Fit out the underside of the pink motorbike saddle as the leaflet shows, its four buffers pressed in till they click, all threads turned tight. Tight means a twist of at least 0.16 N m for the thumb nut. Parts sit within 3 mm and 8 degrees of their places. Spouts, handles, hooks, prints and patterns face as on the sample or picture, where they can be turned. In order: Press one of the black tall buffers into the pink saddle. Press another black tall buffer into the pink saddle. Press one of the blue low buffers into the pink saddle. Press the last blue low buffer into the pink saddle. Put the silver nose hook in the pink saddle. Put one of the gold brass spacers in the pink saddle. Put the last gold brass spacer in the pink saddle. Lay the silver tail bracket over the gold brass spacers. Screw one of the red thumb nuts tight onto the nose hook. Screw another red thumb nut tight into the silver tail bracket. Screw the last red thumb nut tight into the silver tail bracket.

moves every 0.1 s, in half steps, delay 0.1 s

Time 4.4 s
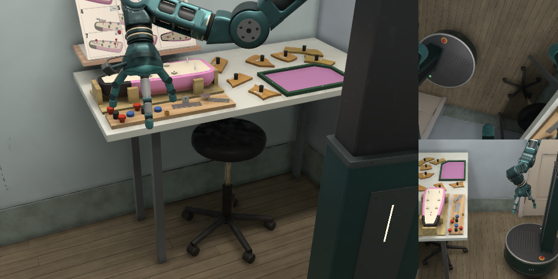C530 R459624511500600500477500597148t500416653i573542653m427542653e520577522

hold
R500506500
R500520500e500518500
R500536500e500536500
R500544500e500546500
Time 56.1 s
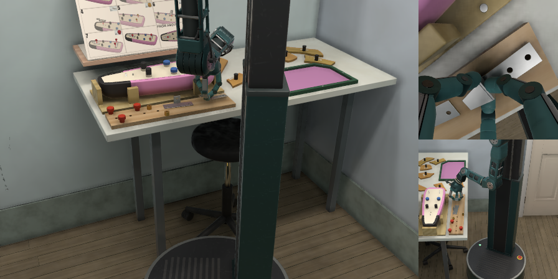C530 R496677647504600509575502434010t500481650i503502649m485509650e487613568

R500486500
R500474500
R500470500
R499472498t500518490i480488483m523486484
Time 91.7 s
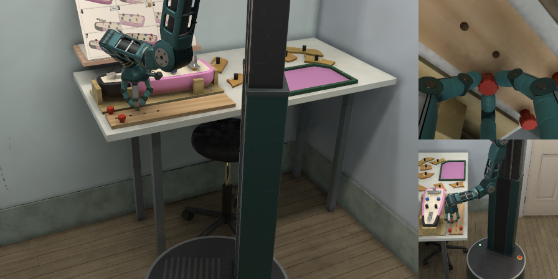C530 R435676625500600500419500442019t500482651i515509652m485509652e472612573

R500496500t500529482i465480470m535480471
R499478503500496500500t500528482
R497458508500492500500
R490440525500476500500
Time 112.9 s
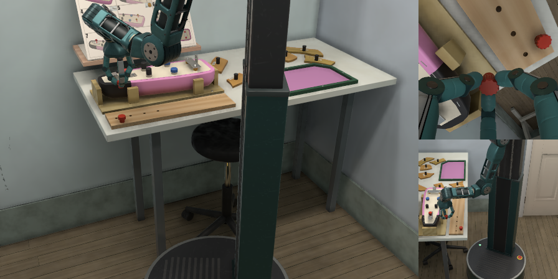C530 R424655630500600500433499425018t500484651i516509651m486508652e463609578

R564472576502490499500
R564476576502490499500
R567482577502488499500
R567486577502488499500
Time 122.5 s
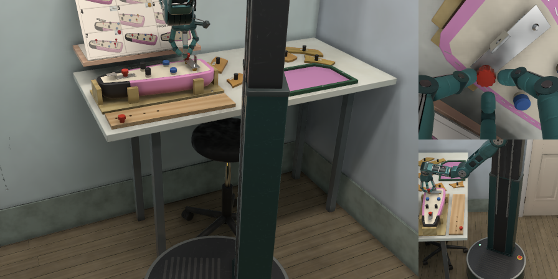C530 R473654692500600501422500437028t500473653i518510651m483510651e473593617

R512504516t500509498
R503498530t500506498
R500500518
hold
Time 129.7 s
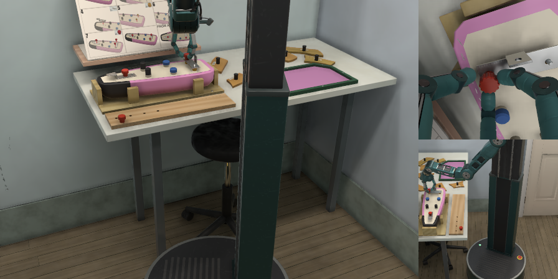C530 R475655693500600500461500408024t500477652i518510652m486508652e478598611

Rt500526484i464479470m536479468
R503498501500506500500t500524486m535480470
R503498501500532500500t500523486
R502498499500560500500
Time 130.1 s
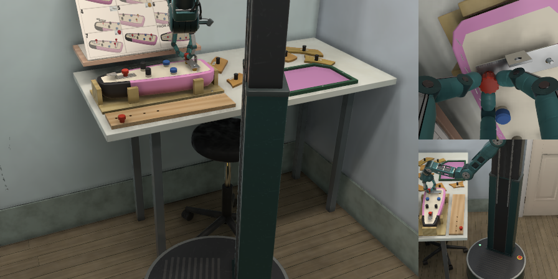C530 R475655693500600500457500410018t500482649i517510651m488507651e478597612

R502498499500572500500m534481470
R500498500500568500500i465480471
R500498500500542500500
R499498498500516500500
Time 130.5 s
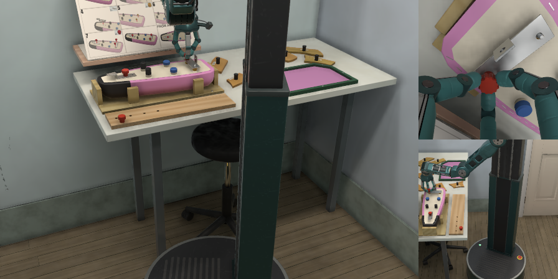C530 R475655693500600500421500439018t500482649i516509651m487507651e474593617

hold
hold
R499496498t500517491i474485482m526485481
Rt500505498i491495496m509495496
Rt500499500i501500500m499500500
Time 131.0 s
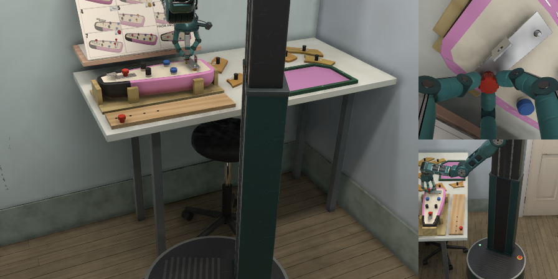C530 R475655693500600500420499440018t500482650i516509651m487507651e474592618

Rt500499500
Rt500499499i501501499m499501499
R499496498t500499499
R496480493
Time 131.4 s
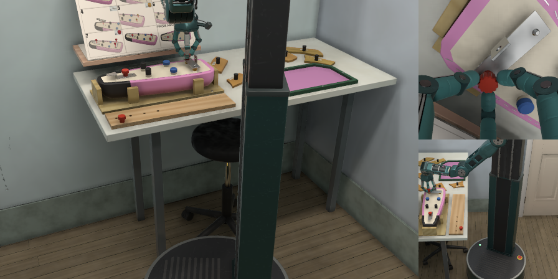C530 R475655693500600500419499441023t500479650i518510651m485509652e474592618

R492464484
R479462461500496500500i501501501m499500500
R467468438500494500500t500499502i503501501m494503501
R456482419500492500500t500498502
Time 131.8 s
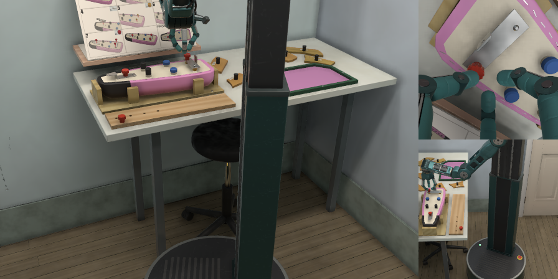C530 R472648687500600500420500440024t500478649i518511651m485509651e473595614

R450494411499490498500t500498502i503501501m495503501
R451504408497490499500t500498502
R451512408498492501500t500498501
R451518410498492501500m499501500
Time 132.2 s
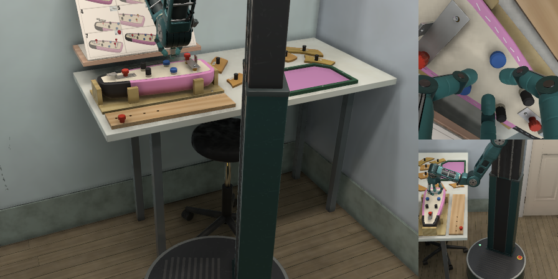C530 R461647668500600500424500435032t500476652i521512652m479512652e471604599

R451520410498490501500
R451520410498490501500
R450524411500492500500
R451526413500492500500
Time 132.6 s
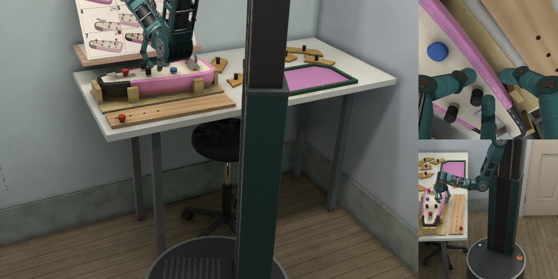C530 R451651649500600500429500430033t500475652i521512652m478512652e472610584

R452526412498490501500
R452528412498490501500
R451530415498492501500
R451530415498492501500
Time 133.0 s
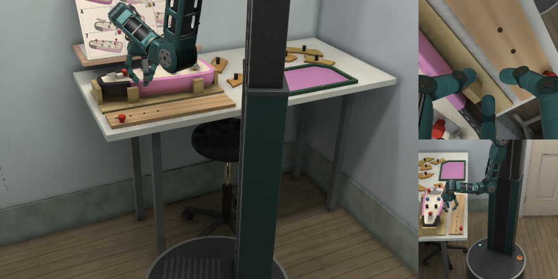C530 R440657630500600501434501425033t500475652i521512652m478512652e475612572

R452532412498492501500
R454532416498492501500
R456530419498492501500
R465524437498492501500
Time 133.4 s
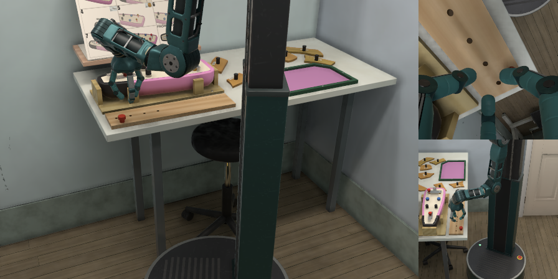C530 R430663611500600501438501421033t500475652i521512652m478513652e477613567

R477518458
R488508479
hold
hold
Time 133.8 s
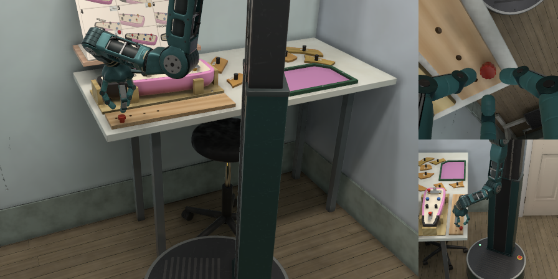C530 R426667603500600500440500420033t500475652i521512652m478513652e477613565

hold
hold
R500514500
R501528502
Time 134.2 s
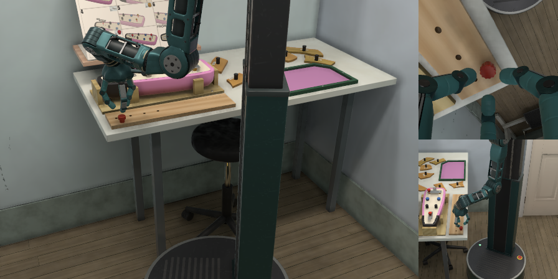C530 R426667603500600500440500420033t500475652i521512652m478513652e476613565

R501534502
R501530502500498500500t500502500i498499500m502499500
R500526500t500505500i496498500m504498500
R500522500
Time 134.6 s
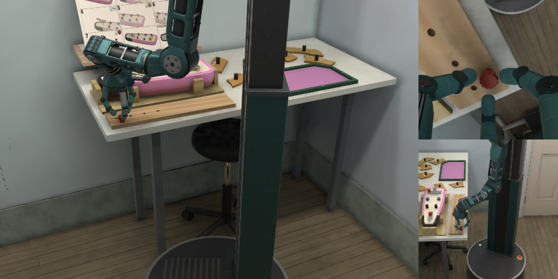C530 R426674603500600500441500419032t500476652i521512652m479512652e477613565

R500514500t500505500i496498500m504498500
Rt500505500i496498500m504498500
Rt500505500i496498500m504498500
Rt500501500i499499500m501499500
